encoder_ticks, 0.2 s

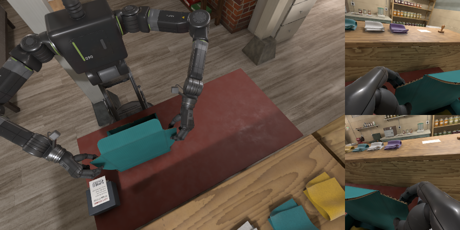R joints 74 56 -81 97 81 -31 58, 557 -155 218, 2 71 -71, 100 -3 0, 27, tips 15 26 124, 23 68 125, 6 68 125, -10 40 66, -21 39 60. L joints 94 55 -108 92 111 -20 36, 565 175 218, -2 -71 -71, -100 2 0, 27, tips 15 -26 124, 23 -68 125, 6 -68 125, -10 -40 66, -22 -40 59. Torso joints 340. Base. Camera 853 83 932, -45 16 -88, 42 91 -5
2895,2685,1127,3156,2975,1694,2707,27,15,26,124,23,68,125,6,68,125,-10,40,66,-21,39,60,3119,2679,818,3098,3307,1815,2459,27,15,-26,124,23,-68,125,6,-68,125,-10,-40,66,-22,-40,59,340,0,0,2048

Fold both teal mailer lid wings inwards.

2895,2685,1127,3156,2975,1694,2707,20,15,29,124,23,63,125,6,63,125,-10,40,66,-21,39,60,3119,2679,818,3098,3307,1815,2459,19,15,-29,124,23,-63,125,6,-63,125,-10,-40,66,-22,-40,59,340,0,0,2048
